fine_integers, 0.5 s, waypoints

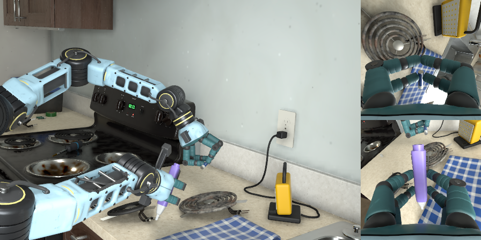R 506 228 134, 16 89 -43, 94 -27 -21, 16, tips 18 -17 130, 19 15 130, -19 17 131, -19 -16 130. L 591 432 142, 56 -5 -83, 79 -27 55, 0, tips 19 6 108, 19 -7 108, -19 -11 109, -19 11 109. Camera 688 -821 514, -15 97 -19, 99 16 4
50559,22753,13411,-17994,-11718,-9382,1643,1790,-1717,13031,1857,1546,13040,-1857,1687,13064,-1857,-1554,13049,59121,43242,14178,21479,16042,6128,0,1857,633,10836,1857,-735,10836,-1857,-1068,10893,-1857,1086,10897

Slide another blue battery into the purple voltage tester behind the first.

49958,22678,13411,-18026,-11461,-9067,149,1872,940,11786,1957,-2527,10044,-1757,-2603,9875,-1757,2642,9850,63839,38954,17178,22485,10645,8077,0,1857,572,10787,1857,-566,10731,-1857,-811,10720,-1857,825,10720
